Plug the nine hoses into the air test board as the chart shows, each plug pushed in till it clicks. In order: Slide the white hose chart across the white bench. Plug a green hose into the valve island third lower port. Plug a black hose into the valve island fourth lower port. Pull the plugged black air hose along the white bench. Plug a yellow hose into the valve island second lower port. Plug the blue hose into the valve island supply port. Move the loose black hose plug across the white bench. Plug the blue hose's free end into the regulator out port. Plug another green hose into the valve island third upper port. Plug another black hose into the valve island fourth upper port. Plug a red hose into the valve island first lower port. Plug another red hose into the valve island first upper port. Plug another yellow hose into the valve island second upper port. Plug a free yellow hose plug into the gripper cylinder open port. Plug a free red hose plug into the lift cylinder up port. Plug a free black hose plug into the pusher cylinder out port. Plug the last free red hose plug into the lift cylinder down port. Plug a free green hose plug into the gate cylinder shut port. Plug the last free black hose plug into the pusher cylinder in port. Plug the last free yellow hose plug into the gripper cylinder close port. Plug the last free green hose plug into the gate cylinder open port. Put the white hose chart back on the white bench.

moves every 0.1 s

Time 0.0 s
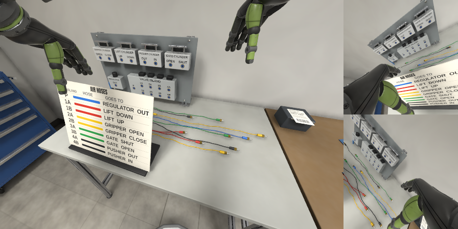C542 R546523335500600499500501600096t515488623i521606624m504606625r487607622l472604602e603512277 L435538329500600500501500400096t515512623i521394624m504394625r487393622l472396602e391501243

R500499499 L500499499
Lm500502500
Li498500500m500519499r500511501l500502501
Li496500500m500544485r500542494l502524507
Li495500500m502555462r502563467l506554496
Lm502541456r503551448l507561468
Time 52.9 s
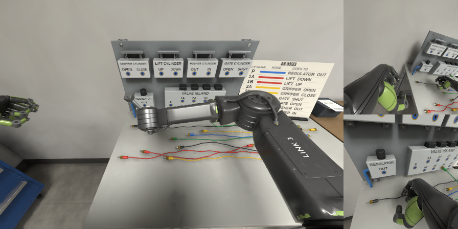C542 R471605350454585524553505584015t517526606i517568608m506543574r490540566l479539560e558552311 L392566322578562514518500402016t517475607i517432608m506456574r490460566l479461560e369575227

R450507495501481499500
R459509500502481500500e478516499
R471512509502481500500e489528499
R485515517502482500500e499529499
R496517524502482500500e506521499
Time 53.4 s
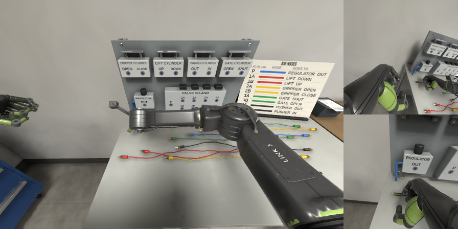C542 R454612354449585509521502598015t517526606i517568608m506543574r490540566l479539560e548562311 L393566322578562514518500402016t517475607i517432608m506456574r490460566l479461560e369575227

R501517526502483500500
R503517523501485500500
R503511517501489500500
R503504509501495501500
hold
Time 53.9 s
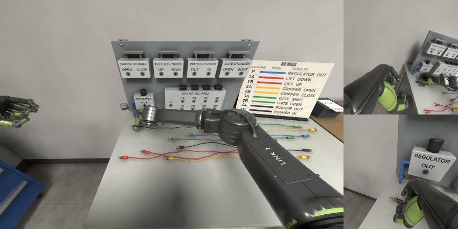C542 R453618363448585500500501600015t517526606i517568608m506543574r490540566l479539560e550567310 L392567322578562514518500402016t517475607i517432608m506456574r490460566l479461560e369575226

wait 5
L502498499
hold
hold
hold
R501499500
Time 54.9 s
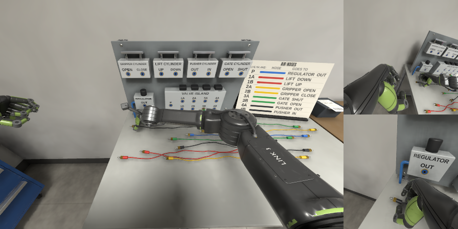C542 R454618363448585500501501600015t517526606i517568608m506543574r490540566l479539560e550567310 L393567322578562514518500402016t517475607i517432608m506456574r490460566l479461560e369575226

R500501501501501500500
R499503501
R500503501500502500500
R500503502500502500500e495509498
R499503502500502500500e494513497
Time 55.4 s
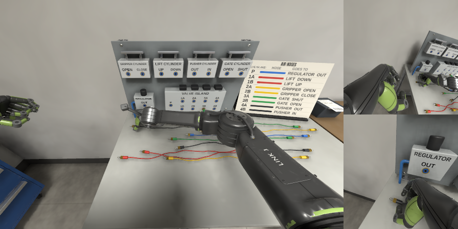C542 R453620364448585502503500600015t517526606i517568608m506543574r490540566l479539560e548569310 L393567322578562514518500402016t517475607i517432608m506456574r490460566l479461560e369575226

R499503502e495510497
R499502502501502500500
R500503501
R501504500
R502504500
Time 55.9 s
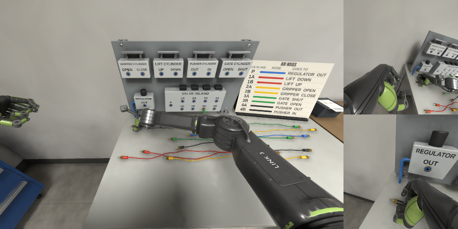C542 R452622366448585503506500600015t517526606i517568608m506543574r490540566l479539560e547573309 L393567322578562514518500402016t517475607i517432608m506456574r490460566l479461560e369575226

R501504499
R501503499
R501503499
R501504499
R501504499
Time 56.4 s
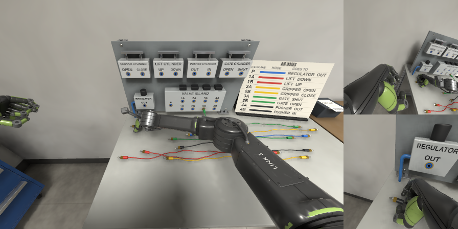C542 R452625366448585503506499600015t517526606i517568608m506543574r490540566l479539560e546574309 L393567322578562514518500402016t517475607i517432608m506456574r490460566l479461560e369575226

R501504499
R501504499
R501499499
hold
hold
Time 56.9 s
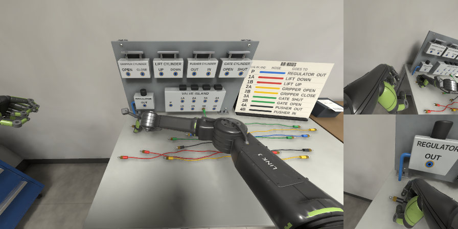C542 R452626366448585503506500600015t518526606i517568608m506543574r490540566l479539560e546574309 L393567322578562514518500402016t517475607i517432608m506456574r490460566l479461560e369575227

hold
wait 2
Rt499503501i500497500
R500500500t500505500i501495500
Rt500502500i500499500
Rt500505498i501495498m500500499r500500499l500500499
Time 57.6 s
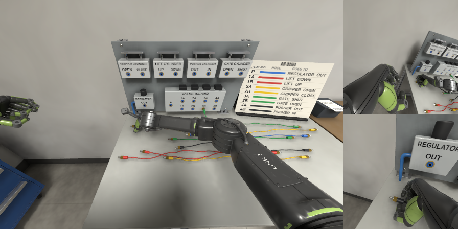C542 R452626366448585503506500600010t518529606i518565608m506543574r490540566l479539560e546574309 L393566322578562514518500402016t517475607i517432608m506456574r490460566l479461560e369575227

Rt501512495i502488494m500500497r500500497l500500497
R501500499t502520490i504481489
Rt502518491i503484491m500500497r500500497l501500497
Rt501512494i502489495m500500497r500500497l501501497
Rt501511495i502490496m500500497
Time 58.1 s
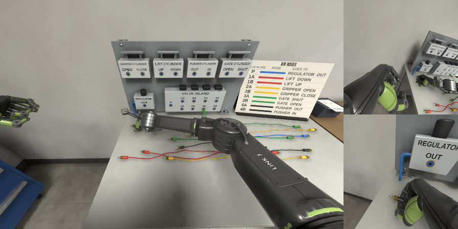C542 R452626366448585503506500600000t519537604i519559606m506544570r490540562l479540556e546574308 L393566322578562514518500402016t517475607i517432608m506456574r490460566l479461560e369575226

Rt501512494i502488494m500500497r500500497l500500498
Rt501514492i503485492m500500497r500500497l500500498
Rt502516490i503483490m500500497l500500498
Rt502518488i504481488m500500497r500501497l500501498
Rt502519488
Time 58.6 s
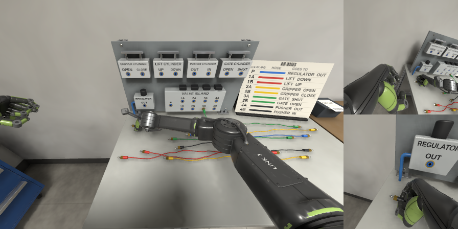C542 R452626366448585504506499600000t518537605i518559607m506544565r490540558l479540552e546574309 L393567322578562514518500402016t517475607i517432608m506456574r490460566l479461560e369575227

Rm500501498l500501499
Rr499501499l500501499
R501499498
R501496496499500500500
R501489491499501500500t502519487i504480487r500502499
R501481486500503500500
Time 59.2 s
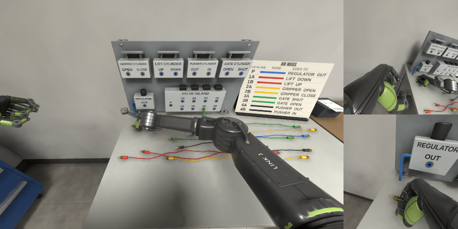C542 R452624364448585503506500600000t518537605i518559607m506545563r490542556l478542551e547573309 L393567322578562514518500402016t517475607i517432608m506456574r490460566l479461560e369575226

R503473480500507501500
R507466476499511501500
R517464478498514500500
R530467483498516500500
R544474490498517501500
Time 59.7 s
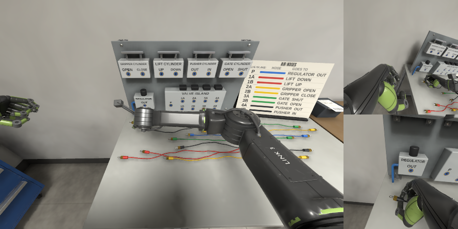C542 R460608354449585513528502596000t518537606i519559608m506545563r490543556l478542551e553566311 L393567322578561514518500402016t517475607i517432608m506456574r490460566l479461560e369575227

R554479497498517501500
R560482500498517501500
R561483501498517501500
R561483501498517500500
R561484501498518500500
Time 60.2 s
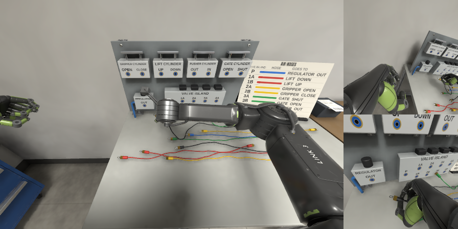C542 R490598354454585526556505582000t518537606i519559608m506545563r490543556l478542551e574560309 L392566322578562514518500402016t517475607i517432608m506456574r490460566l479461560e369575226

R561488501499518501500
R562492502499517501500
R562496502498517501500
R562500502498517501500
R562503501499517501500
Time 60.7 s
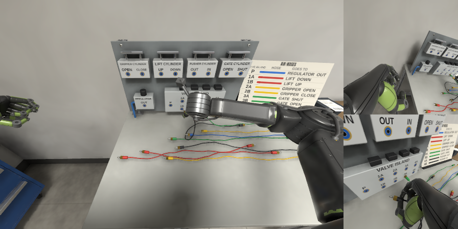C542 R524595355463585538580509560000t518537606i519559608m506545563r490543556l478542551e594559301 L392567322578562514518500402016t517475607i517432608m506456574r490460566l479461560e369575227

R562503501499518501500
R561503502499518501500
R558505503499517501500
R548508506500517501500
R537511510500517501500
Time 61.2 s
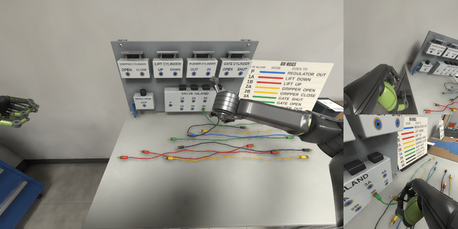C541 R555598357475584547595511530000t518537606i519559608m506545563r490543556l478542551e609561291 L392566322578562514518500402016t517475607i517432608m506456574r490460566l479461560e369575227

R522514515500517501500
R509517518500517501500
R502517518500515501500
R500514516500511501500
R500508508500506501500
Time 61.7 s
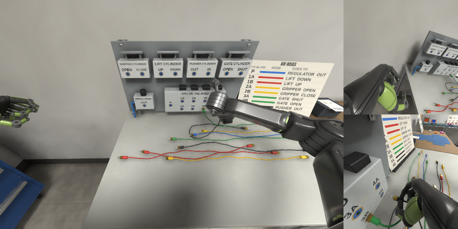C542 R561607367487584552599514503000t518537606i519559608m506545563r490543556l478542551e602565296 L392567322578562514518500402016t517475607i517432608m506456574r490460566l479461560e369575226

hold
hold
hold
hold
R500500502
